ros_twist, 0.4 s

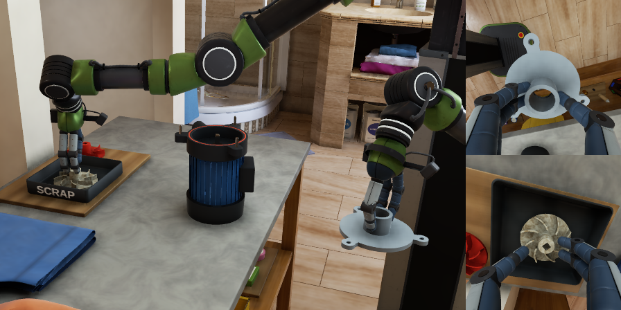R 344 -810 65, 2 1 -100, 86 51 2, 45, tips 0 -31 145, 12 30 146, -12 30 146. L 333 -89 124, 0 0 -100, 99 -16 0, 37, tips 0 27 144, 12 -27 146, -12 -28 146. Base. Camera 1212 70 588, -82 -43 -38, -48 88 4

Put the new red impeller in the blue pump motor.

right_twist: {linear: {x: -0.185, y: -0.135, z: 0.029}, angular: {x: -0.03, y: 0.01, z: 0.83}}
right_gripper: {position: 0.045}
right_thumb: {thumb_x: 0.000, thumb_y: 0.000, thumb_z: 0.000}
right_index: {index_x: 0.000, index_y: 0.000, index_z: 0.000}
right_middle: {middle_x: 0.000, middle_y: 0.000, middle_z: 0.000}
left_twist: {linear: {x: 0.000, y: 0.000, z: 0.000}, angular: {x: 0.00, y: 0.00, z: 0.00}}
left_gripper: {position: 0.023}
left_thumb: {thumb_x: 0.000, thumb_y: 0.000, thumb_z: 0.000}
left_index: {index_x: 0.000, index_y: 0.000, index_z: 0.000}
left_middle: {middle_x: 0.000, middle_y: 0.000, middle_z: 0.000}
cmd_vel: {linear: {x: 0.000, y: 0.000}, angular: {z: 0.000}}
